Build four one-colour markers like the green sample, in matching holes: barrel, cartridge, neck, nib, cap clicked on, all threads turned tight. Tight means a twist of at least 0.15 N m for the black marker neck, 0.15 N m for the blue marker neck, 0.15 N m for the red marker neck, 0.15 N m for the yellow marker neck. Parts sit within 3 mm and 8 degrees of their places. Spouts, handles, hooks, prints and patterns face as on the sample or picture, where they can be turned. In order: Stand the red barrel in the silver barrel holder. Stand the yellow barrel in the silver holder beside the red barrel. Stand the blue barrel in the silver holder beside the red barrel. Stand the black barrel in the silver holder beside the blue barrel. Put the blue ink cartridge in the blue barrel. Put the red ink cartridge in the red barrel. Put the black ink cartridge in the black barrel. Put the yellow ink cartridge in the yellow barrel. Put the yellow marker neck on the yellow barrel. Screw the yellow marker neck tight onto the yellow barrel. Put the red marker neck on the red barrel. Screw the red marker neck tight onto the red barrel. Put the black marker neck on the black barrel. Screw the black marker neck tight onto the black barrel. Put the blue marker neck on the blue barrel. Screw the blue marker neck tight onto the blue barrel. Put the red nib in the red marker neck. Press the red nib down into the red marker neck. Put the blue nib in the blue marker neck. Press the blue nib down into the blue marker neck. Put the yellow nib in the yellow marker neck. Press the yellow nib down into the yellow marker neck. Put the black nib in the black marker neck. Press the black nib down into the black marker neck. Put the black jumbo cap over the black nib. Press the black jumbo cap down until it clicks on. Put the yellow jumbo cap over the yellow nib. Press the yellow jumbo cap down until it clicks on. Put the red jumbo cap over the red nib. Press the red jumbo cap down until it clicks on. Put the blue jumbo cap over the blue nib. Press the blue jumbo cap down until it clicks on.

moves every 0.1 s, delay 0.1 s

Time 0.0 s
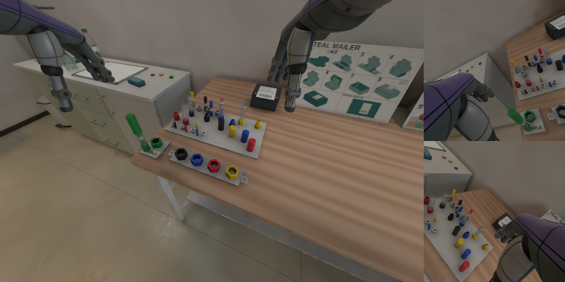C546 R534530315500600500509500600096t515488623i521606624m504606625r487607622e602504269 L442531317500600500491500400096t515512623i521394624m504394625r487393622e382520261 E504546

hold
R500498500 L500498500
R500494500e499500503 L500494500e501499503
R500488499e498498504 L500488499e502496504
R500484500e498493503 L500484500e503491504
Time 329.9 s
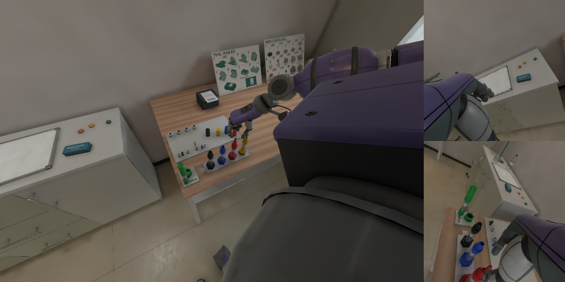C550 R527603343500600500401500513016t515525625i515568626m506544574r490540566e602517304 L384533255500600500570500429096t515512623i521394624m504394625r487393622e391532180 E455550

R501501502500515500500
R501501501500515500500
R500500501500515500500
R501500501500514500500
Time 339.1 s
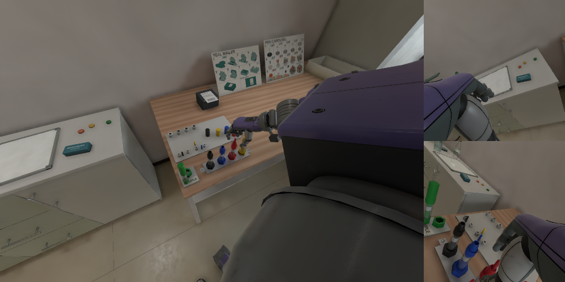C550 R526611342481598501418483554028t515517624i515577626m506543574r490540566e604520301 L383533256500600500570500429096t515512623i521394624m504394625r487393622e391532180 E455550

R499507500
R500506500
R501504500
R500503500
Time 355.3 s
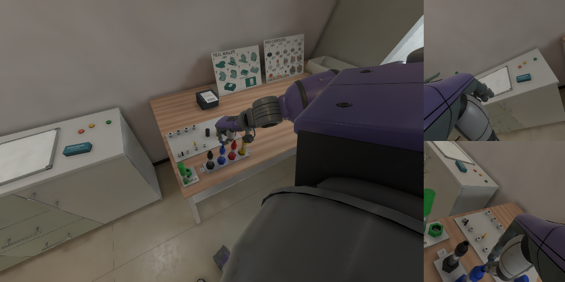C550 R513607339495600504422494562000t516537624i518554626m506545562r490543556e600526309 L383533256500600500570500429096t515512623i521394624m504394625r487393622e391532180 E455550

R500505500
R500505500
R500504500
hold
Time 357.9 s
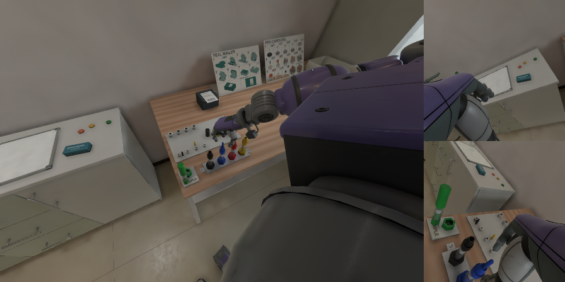C550 R513608340500600500412500547028t515517624i515577625m506544573r490540565e598525311 L383533256500600500570500429096t515512623i521394624m504394625r487393622e391532180 E455550

R502505492497499508500
R502508492497499508500
R502509495498500505500
R501509497
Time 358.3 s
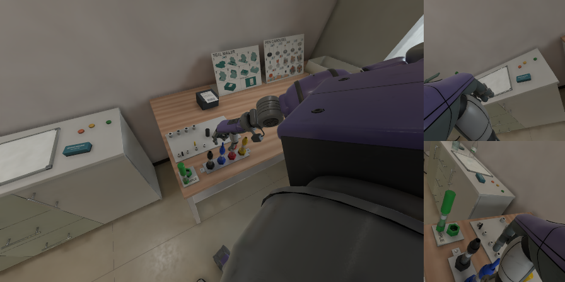C550 R513611336489599496412492546028t515517624i515576625m506543574r490540566e599524309 L383533256500600500570500429096t515512623i521394624m504394625r487393622e391532180 E455550

R500506499
hold
hold
hold
R500501500500500501500
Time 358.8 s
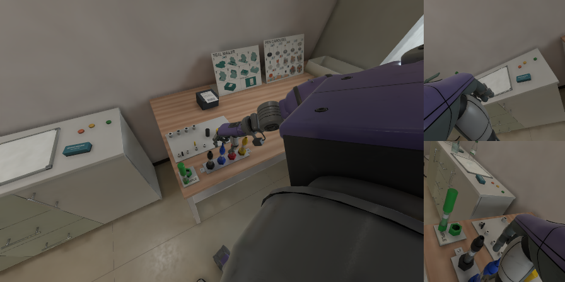C550 R513613336488599495412491546028t515517624i515576625m506543574r490540566e599525310 L383533256500600500570500429096t515512623i521394624m504394625r487393622e391532180 E455550

hold
R500502500
R501503500
R501503500
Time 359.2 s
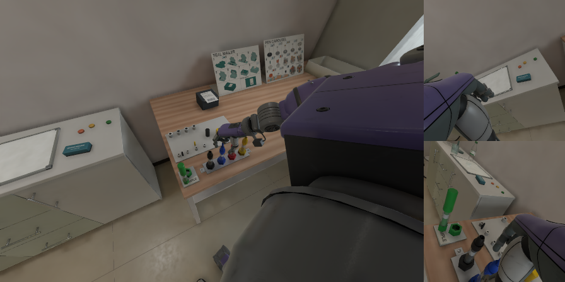C550 R513614336487599495412490546028t515517624i515576625m506543574r490540566e599525310 L383533256500600500570500429096t515512623i521394624m504394625r487393622e391532180 E455550

R501504500
R501505500m500500501
R501506500m500500502
R501506500m500500503
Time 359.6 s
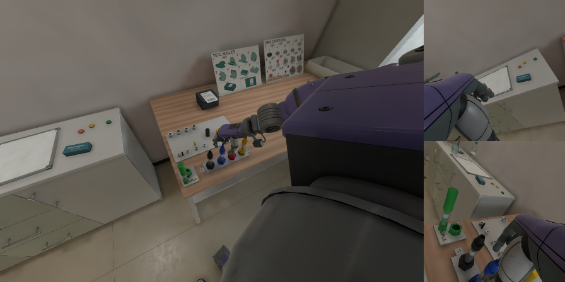C550 R513614336486599496412490546028t515517624i515576625m506543572r490540566e599526310 L383533256500600500570500429096t515512623i521394624m504394625r487393622e391532180 E455550

R502508500
R502509499m500501504
R502510499
R502510500m499501505
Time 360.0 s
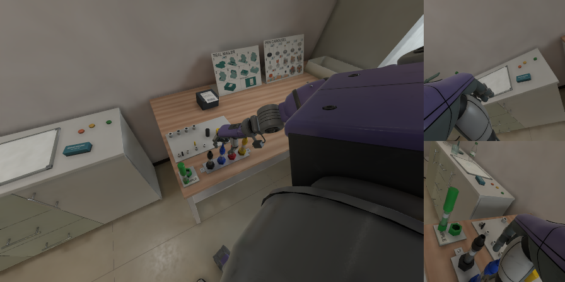C550 R513615336486599496412489546028t515517624i515576625m507543571r490540566e599526310 L383533256500600500570500429096t515512623i521394624m504394625r487393622e391532181 E455550

R503511500m499500507
R503512499
R503513499m500500508
R503514500m500501509
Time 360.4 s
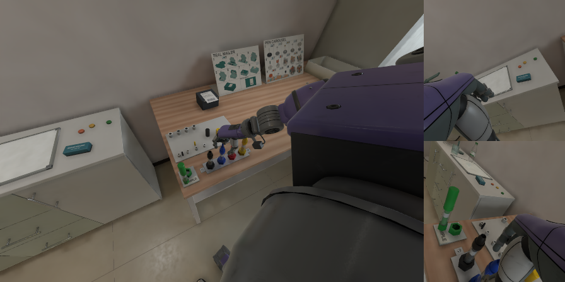C550 R513615336486599497412489546028t515517624i515576625m506543570r490540566e599527310 L383533256500600500570500429096t515512623i521394624m504394625r487393622e391532181 E455550

R504514500m500501508
R504514500m500501509
R504514500
R503514500
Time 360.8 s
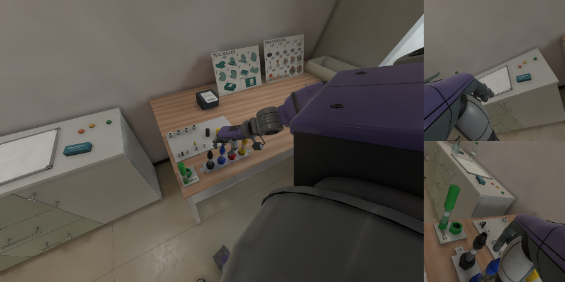C550 R513616336486599497412489546028t515517624i515576625m506544571r490540566e599528311 L383533256500600500570500429096t515512623i521394624m504394625r487393622e391532181 E455550

R503514499m499501509
hold
R503512500m499501510
hold
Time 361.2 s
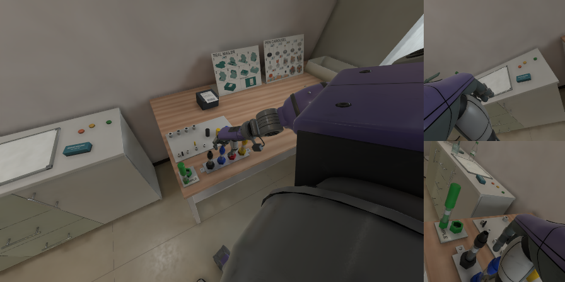C550 R513617336486599497412489546028t515517624i515576625m506543573r490540566e599528311 L383533256500600500570500429096t515512623i521394624m504394625r487393622e391532181 E455550

hold
R503512500m500501509
hold
R503513500
R503514500m500501509
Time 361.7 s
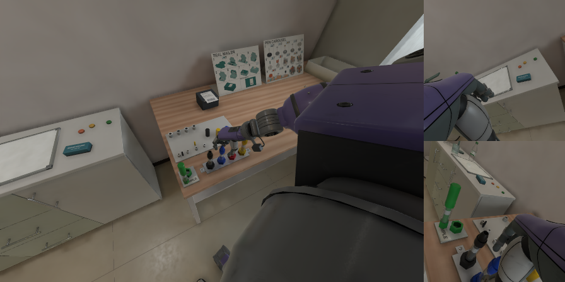C550 R513618336485599497412488546027t515517624i515576625m506543573r490540566e599528311 L383533256500600500570500429096t515512623i521394624m504394625r487393622e391532181 E455550

hold
Rm500502510
R504514500
Rm500502510
R504513500t500503500i500497500m500501506
